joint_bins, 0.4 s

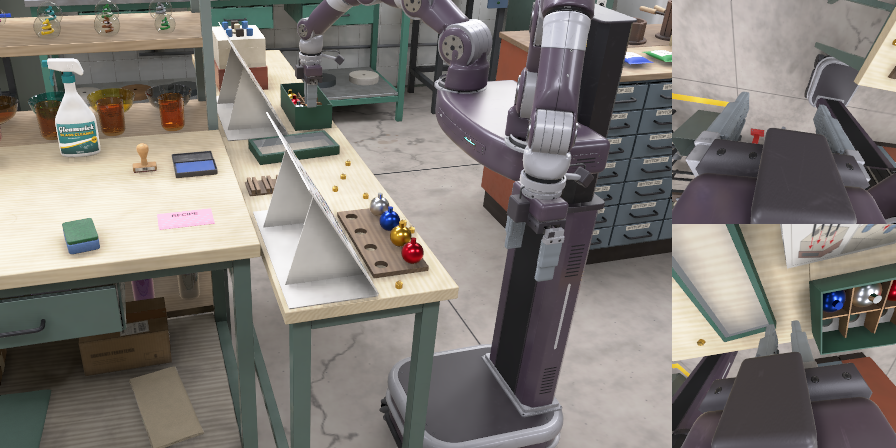R joints 57 56 19 56 0 49 -57, 343 -632 117, 0 -1 -100, -1 -100 1, 22. L joints 60 15 25 104 0 36 -60, 239 495 227, 0 0 -100, 0 -100 0, 94. Torso joints 795. Base. Camera 830 1361 841, -24 -84 -49, -96 27 2

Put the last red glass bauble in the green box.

127 116 131 137 128 128 129 82 128 127 128 129 128 128 128 255 128 128 128 128
